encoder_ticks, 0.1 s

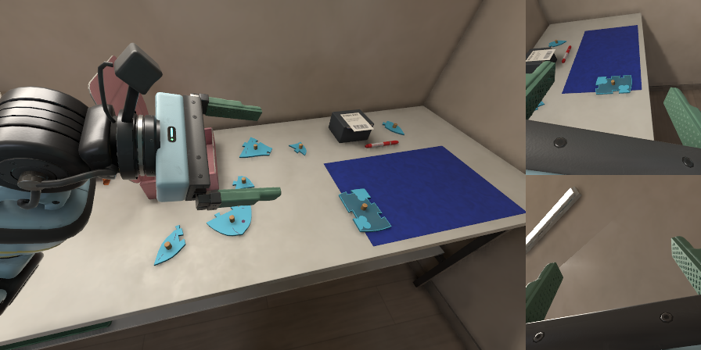R joints 42 67 17 134 -9 -25 -69, 475 -375 541, 76 18 63, 49 -79 -36, 110. L joints 81 31 -35 135 -110 64 -10, 421 4 330, 31 -90 -30, -91 -19 -37, 110. Torso joints 385. Base. Head 0 46. Camera 203 0 509, 70 0 -72, 0 -100 0
2521,2805,2240,3575,1944,1767,1264,110,2971,2401,1655,3586,799,2778,1938,110,385,0,0,2048,2048,2569

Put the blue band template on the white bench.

2534,2795,2195,3565,1812,1885,1369,110,2972,2401,1655,3586,800,2779,1938,110,385,0,0,2048,2048,2569
